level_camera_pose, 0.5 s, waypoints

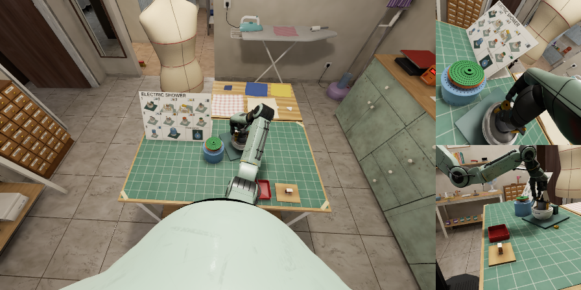R 105 741 612, 0 100 -1, -58 1 81, 17, tips 20 31 149, 21 80 150, 8 54 77, -13 50 69. Camera 1750, 0 81 58, 100 0 0
R526685403500600499442501581017t500500500i500500500m500500500r500500500

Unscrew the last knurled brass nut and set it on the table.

R526685403500600499509501600017t499498500i500503500m500498510r500499510
